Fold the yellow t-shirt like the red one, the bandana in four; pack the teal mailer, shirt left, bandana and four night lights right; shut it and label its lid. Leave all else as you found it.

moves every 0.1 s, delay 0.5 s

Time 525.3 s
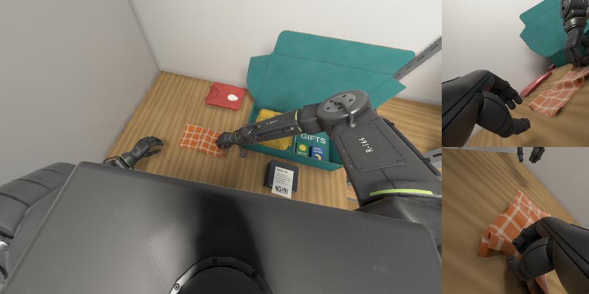C565 R504670327494600502404494527003t514537600i518551604m504554604r489553602l477555592e574571303 L430654320547574547454567441023t513479605i518443606m503443605r489442602l476441592e389589233

R501501499500500501500t500500501i500500501m500499500l500499500
R500501499500500502500t500504499i500497500m500498500r500499500l500499500
R499502500500500503500t501512495i500493498m500496499l500499500
R499501500501500503500t502517492i500490496m500494498r500498500l500498500
R499501500
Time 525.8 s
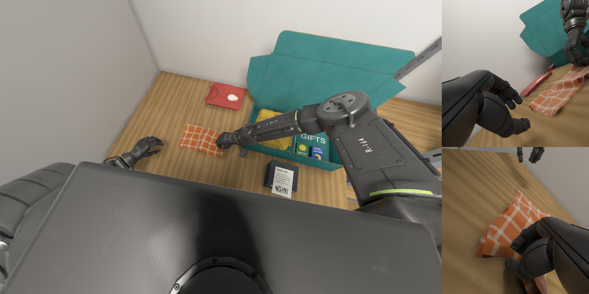C565 R504670328494600502404493527006t513533602i518550604m504553604r489549602l477551592e574571303 L430654321547574547454567441023t513479605i518443606m503443605r489442602l476441592e389589233

hold
R499501500i499491497m500496499r500499500l500499500
Rt502516493
Rr500499500l500499500
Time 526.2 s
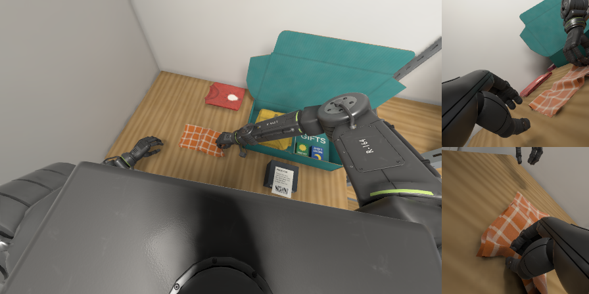C565 R503670328491600502404491527002t513535602i518548604m504550604r489548602l477550592e574572302 L430654321547574547454567441023t513479605i518443606m503443605r489442602l476441592e389589233

Ri499490497m500496499
R501501499i499490496r500499500l500499500
Rt502517492m500495498l500499500
Ri499489496r500498500
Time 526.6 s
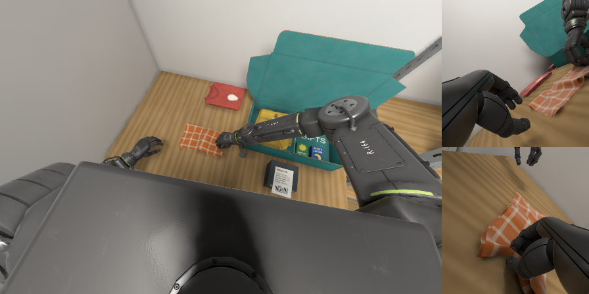C565 R503670328490599503404490527001t514535602i518548604m504549604r489547602l477548592e575574301 L430654321547574547454567441023t513479605i518443606m503443605r489442602l476441592e389589233

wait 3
R500498499500500501500
R500495500501501501500l500499500
R499491500501501502500
R498486501501501502500
R496484500501500502500
R496484501501500502500
R494485500500500501500
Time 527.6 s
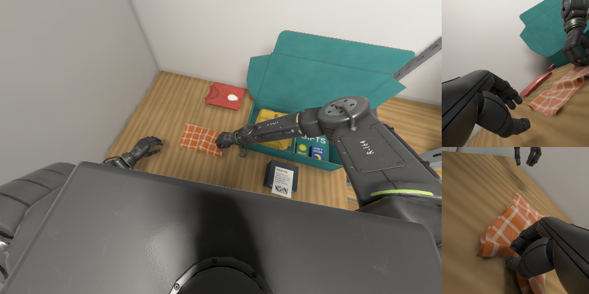C565 R503669328490599503404490527000t513535602i518548605m503548604r489545603l477547592e575574301 L430654321547574547454567441023t513479605i518443606m503443605r489442602l476441592e389589233

R494484502
R492485501499500499500
R491485502
R490486502500500498500
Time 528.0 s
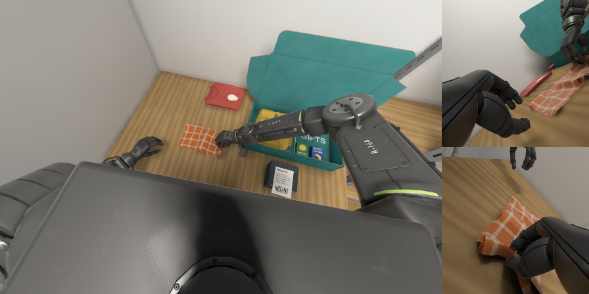C565 R502666328488599504405487528000t513536602i518549605m503548604r489544603l477546592e577572301 L430654320547574547454567441023t513479605i518443606m503443605r489442602l476441592e389589233

R490486502
R491488502t502517492
R493491501500500499500
hold
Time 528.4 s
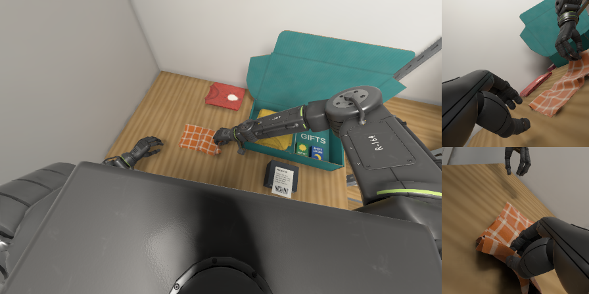C565 R500661329487599504405487528000t513536602i518549605m503548604r489544603l477546592e576567303 L430654320547574547454567441023t513479605i518443606m503443605r489442602l476441592e389589233

Rm500495498
hold
Rt502517492
hold
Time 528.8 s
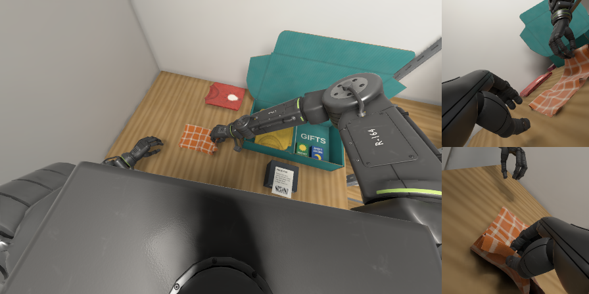C565 R496656330489599504405489528000t513536602i518549605m503548604r489544603l477546592e572562306 L430654320547574547454567441023t513479605i518443606m503443605r489442602l476441592e389589233

hold
Ri499488495
hold
R502499499 L502499498 B500501500
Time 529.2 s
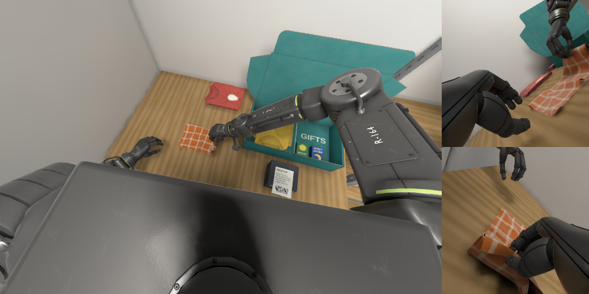C565 R495655330490599503405489528000t513536602i518549605m503548604r489544603l477546592e571561306 L430654320547574547454567441023t513479605i518443606m503443605r489442602l476441592e389589233

R504499498 L504499498 B501503501
R506499497 L506499497 B502505501
R509499495 L509500496 B503507502
R512500494 L511500495500501500500 B503509502
R514500492500501500500 L514499493 B503511502
R516500491 L516499492 B504512503
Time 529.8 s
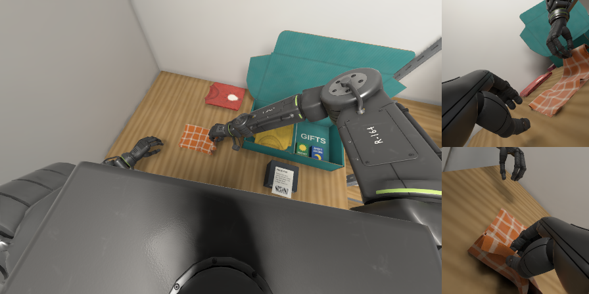C565 R495655330490599503405489528000t513536602i517549605m503548604r489544603l477546592e570561306 L430654320547574547454567441023t513479605i518443606m503443605r489442602l476441592e389589232

R518499490 L518499492 B505513503
R520499490 L520499492500501500500 B505514504
R521500490499501500500 L521499492 B505515503
R521500489 L521499491 B506516504
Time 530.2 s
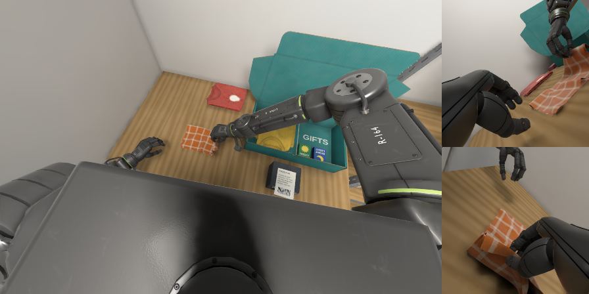C565 R497655329490599503405489528000t513536602i517549605m503548604r489544603l477546592e573560306 L433654320547574547454567441023t513479605i518443606m503443605r489442602l476441592e390590232

R521500489500501500500 L521499490500501500500 B506516504
R521499489 L520499491 B505515504
R520499489500501500500 L520499491 B505515503
R519499489 L519499491501501500500 B505514503
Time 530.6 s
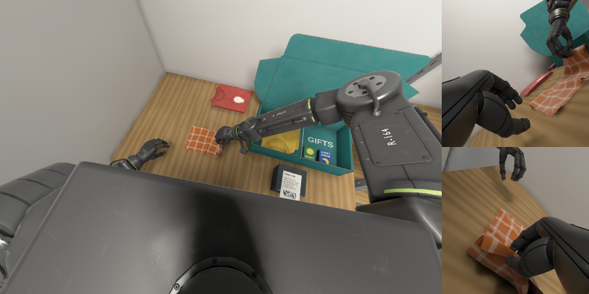C565 R503655326490599504405489529000t513536602i517549605m503548604r489544603l477546592e579560304 L438654317548574547453567442023t513479605i518443606m503443605r489442602l476441592e391590230

R517500490 L517500492 B504512503
R515500492 L515500494500501500500 B503510503
R514500492 L513499494 B503509502
R511499494 L511499494500501500500 B503507501
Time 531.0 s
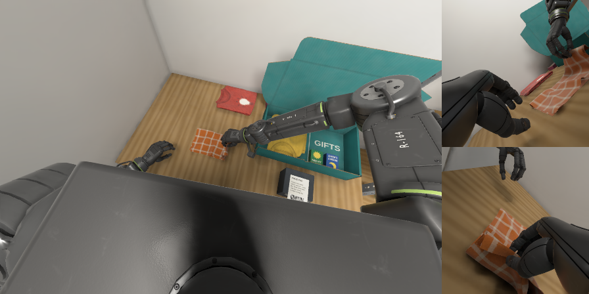C565 R510655323490599504405489531000t513536602i517549605m503548604r489544603l477546592e586560301 L445654314548575546453566442023t513479605i518443606m503443605r489442602l476441592e393591228

R508500496 L508499496 B502505501
R505499497500501500500
L503499498
hold
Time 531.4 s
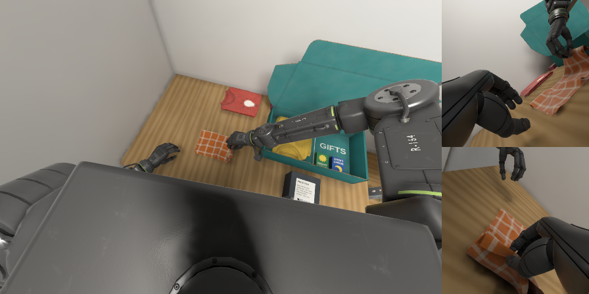C565 R516655320490599504406489531000t513536602i517549605m503548604r489544603l477546592e592560298 L451654312548574546452567443023t513479605i518443606m503443605r489442602l476441592e395593226

hold
hold
Rt502517492
hold
